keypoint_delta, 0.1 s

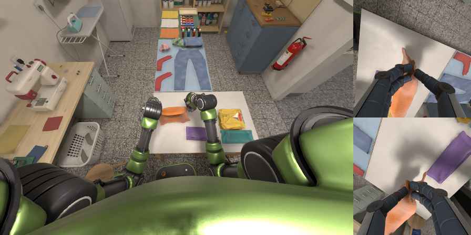R 83 675 419, -8 98 20, 59 21 -78, 1, tips 0 -15 145, 12 3 146, -12 4 147. L -123 675 389, 3 98 22, -28 -20 94, 0, tips 0 11 145, 12 -6 146, -12 -5 146. Base. Head -9 63. Camera 1763, 0 89 45, 100 0 0

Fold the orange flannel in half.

R500500500503501496497499503t500527485i500481489m500478488 L500500500t500473485i500521489m500521489 B500500500
